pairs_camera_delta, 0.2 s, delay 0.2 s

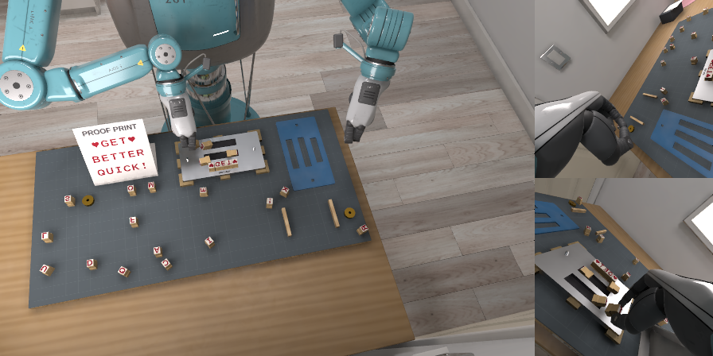R -188 -90 935, -5 43 90, 21 89 -41, 6, tips 16 32 124, 16 61 125, 6 45 62. L 175 -98 823, -5 43 90, 22 -88 43, 0, tips 17 -42 106, 19 -54 107, 7 -44 68. Base. Camera 876, 5 -43 -90

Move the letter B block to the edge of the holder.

R: position x=+17 y=+0 z=-17 grip=+1 thumb thumb_x=+0 thumb_y=+0 thumb_z=+0 index index_x=-1 index_y=+1 index_z=+0 middle middle_x=+0 middle_y=+0 middle_z=+2 | L: position x=+0 y=+0 z=+0 thumb thumb_x=+0 thumb_y=-1 thumb_z=+0 index index_x=+0 index_y=+1 index_z=-1 middle middle_x=-1 middle_y=+0 middle_z=-1
